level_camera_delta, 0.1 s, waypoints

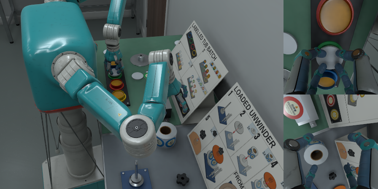R 137 728 787, 31 95 5, 58 -15 -80, 93, tips 0 -53 123, 53 0 123, 0 53 123, -53 0 123. L -124 835 1139, 0 100 -1, -47 -1 -88, 30, tips 0 23 121, 21 0 121, 0 -21 121, -22 0 121. Base. Camera 883, 1 66 75, 100 -2 0

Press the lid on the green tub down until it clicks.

R502500501501500500501t500500500i500500500m500500500r500500500 L501500500501500501473t500489496i484500493m500515494r515500494 B500500500
